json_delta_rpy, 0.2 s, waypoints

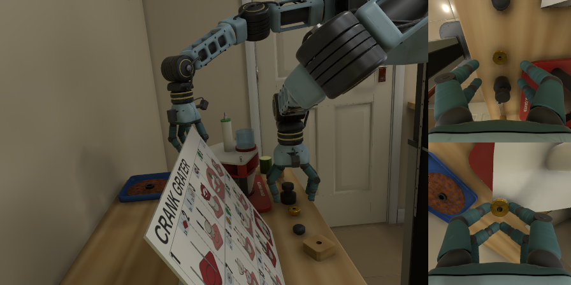R 572 -46 154, 0 0 -100, -76 65 1, 23, tips 19 -19 131, 19 20 131, -19 6 126, -19 -6 126. L 318 58 48, 0 1 -100, 99 -11 0, 66, tips 18 41 131, 19 -41 131, -19 -41 131, -19 41 131. Base. Camera 480 815 414, 2 -96 -27, -99 0 -10

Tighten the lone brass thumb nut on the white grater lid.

{"right": {"position": {"x": 5.8, "y": -10.5, "z": 0.2}, "rotation": {"roll": -0.3, "pitch": -0.1, "yaw": -40.5}, "grip": 0.07, "thumb": {"thumb_x": 0.0, "thumb_y": 13.7, "thumb_z": -4.7}, "index": {"index_x": 0.0, "index_y": -20.6, "index_z": -7.9}, "middle": {"middle_x": 0.0, "middle_y": -6.0, "middle_z": -3.0}, "ring": {"ring_x": 0.0, "ring_y": 6.0, "ring_z": -2.8}}, "left": {"position": {"x": -0.3, "y": 0.0, "z": 0.1}, "rotation": {"roll": 0.0, "pitch": -0.1, "yaw": -0.1}, "grip": 0.60, "thumb": {"thumb_x": 0.0, "thumb_y": 0.4, "thumb_z": -0.1}, "index": {"index_x": 0.0, "index_y": -1.0, "index_z": 0.0}, "middle": {"middle_x": 0.0, "middle_y": 0.1, "middle_z": 0.1}, "ring": {"ring_x": 0.0, "ring_y": -0.3, "ring_z": 0.0}}, "base": {"forward": -0.1, "left": -0.1, "turn_left": 0.0}}
